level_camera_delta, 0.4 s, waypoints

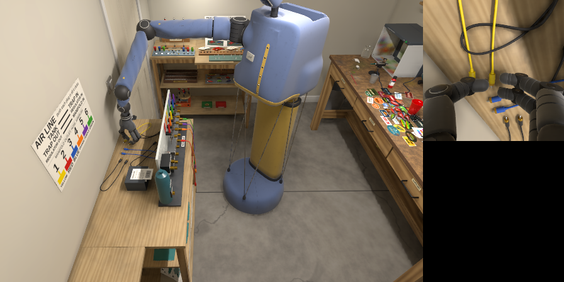R -531 1200 1271, -4 100 -7, 86 0 -50, 16, tips 0 -20 157, 15 20 158, -15 19 159. Base. Camera 2076, 0 69 73, 100 0 0

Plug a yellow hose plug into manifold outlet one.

R504517505500501500503t500498502i500501502m500502502 B500500500
